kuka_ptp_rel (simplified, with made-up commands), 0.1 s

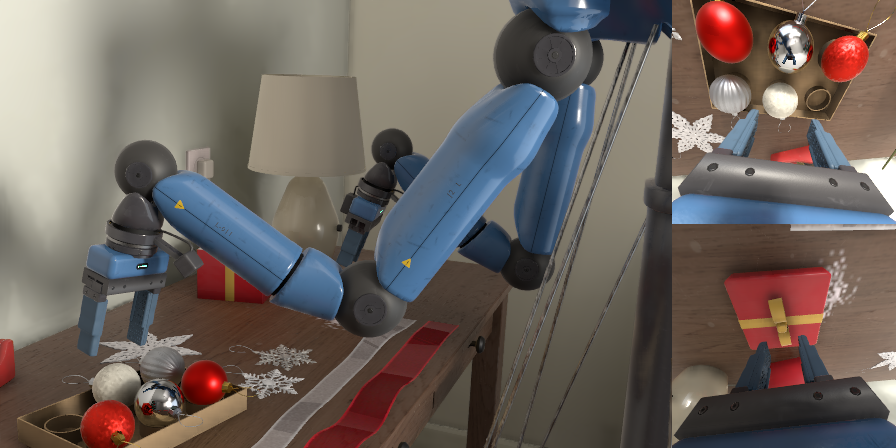R joints -6 0 133 -1 -114 2, 448 -179 98, 33 2 -94, -7 100 0, 40. L joints 20 27 99 0 -114 -35, 569 392 107, 19 7 -98, 24 96 12, 69. Torso joints 591. Camera -16 1193 468, 33 -92 -21, -94 -34 3

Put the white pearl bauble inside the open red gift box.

L: PTP_REL {A1 0.00, A2 -0.27, A3 -0.28, A4 0.00, A5 0.56, A6 0.00}
